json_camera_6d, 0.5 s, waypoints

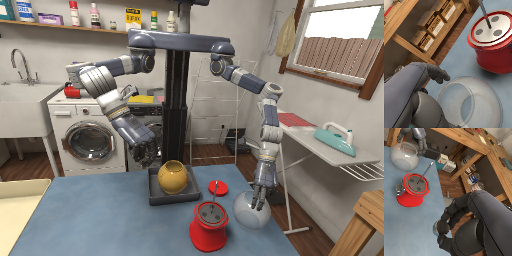R -144 92 556, -8 90 43, 92 24 -31, 18, tips 15 31 124, 24 67 125, 6 60 125, -10 43 56, -22 42 51. L 237 253 720, -9 90 43, 25 -40 88, 88, tips 15 4 124, 24 -97 125, 6 -102 125, -10 -40 66, -21 -39 60. Base. Camera 1468, 9 -90 -43
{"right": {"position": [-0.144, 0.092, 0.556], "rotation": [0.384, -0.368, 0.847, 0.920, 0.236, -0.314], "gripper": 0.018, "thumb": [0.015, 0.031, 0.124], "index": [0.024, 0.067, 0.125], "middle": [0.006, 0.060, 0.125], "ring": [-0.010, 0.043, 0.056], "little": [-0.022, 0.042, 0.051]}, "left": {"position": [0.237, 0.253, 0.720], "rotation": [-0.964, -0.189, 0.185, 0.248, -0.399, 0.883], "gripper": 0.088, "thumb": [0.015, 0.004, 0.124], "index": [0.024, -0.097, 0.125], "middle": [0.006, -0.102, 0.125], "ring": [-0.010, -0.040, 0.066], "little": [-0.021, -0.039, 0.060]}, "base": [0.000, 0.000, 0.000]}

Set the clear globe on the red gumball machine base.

{"right": {"position": [-0.144, 0.091, 0.556], "rotation": [0.384, -0.368, 0.847, 0.919, 0.236, -0.314], "gripper": 0.003, "thumb": [0.017, 0.047, 0.119], "index": [0.022, 0.054, 0.122], "middle": [0.006, 0.057, 0.123], "ring": [-0.011, 0.042, 0.056], "little": [-0.021, 0.041, 0.051]}, "left": {"position": [0.237, 0.260, 0.722], "rotation": [-0.965, -0.188, 0.185, 0.247, -0.399, 0.883], "gripper": 0.073, "thumb": [0.015, -0.002, 0.124], "index": [0.024, -0.091, 0.125], "middle": [0.006, -0.092, 0.125], "ring": [-0.010, -0.040, 0.066], "little": [-0.021, -0.039, 0.060]}, "base": [0.000, 0.000, 0.000]}
